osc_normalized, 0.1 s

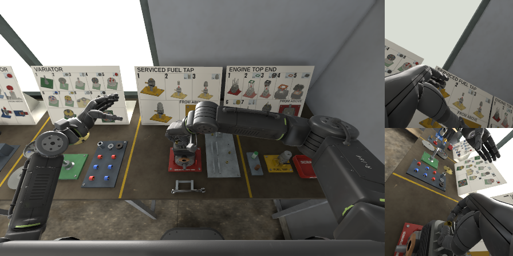R 430 56 185, 0 0 -100, 42 91 0, 4, tips 16 27 90, 15 51 93, 5 36 60, -8 33 54, -18 33 48. L 504 256 299, 38 -90 -22, -92 -35 -17, 81, tips 13 10 103, 18 -89 104, 3 -89 105, -11 -90 102, -24 -88 86. Base. Head 0 53. Camera 128 1 676, 60 0 -80, 0 -100 0

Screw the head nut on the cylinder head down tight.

[0.000, 0.000, 0.000, 0.000, 0.000, 0.000, 0.87, -0.022, 0.003, 0.006, 0.024, -0.009, 0.005, 0.000, 0.000, 0.000, 0.000, 0.000, 0.000, 0.000, 0.000, 0.000, 0.000, 0.000, 0.000, 0.000, 0.000, 0.000, -1.00, 0.000, 0.000, 0.000, 0.000, 0.000, 0.000, 0.000, 0.000, 0.000, 0.000, 0.000, 0.000, 0.000, 0.000, 0.000, 0.000, 0.000, 0.000, 0.000, 0.000]
